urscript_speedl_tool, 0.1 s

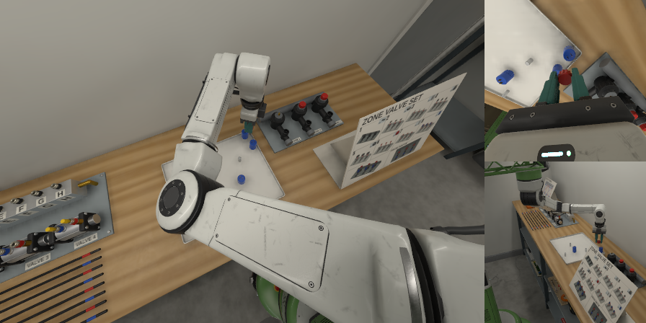R 28 509 349, 0 100 0, 24 0 97, 27. Base. Head -28 68. Camera 629, 0 93 37, 100 0 0

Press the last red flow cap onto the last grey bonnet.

speedl(in_tool([-0.168, 0.170, -0.003, 0.00, 0.00, 0.00]), a=5)
rq_move(253)
set_base([0.000, 0.000, 0.00])
set_head([0.00, 0.00])
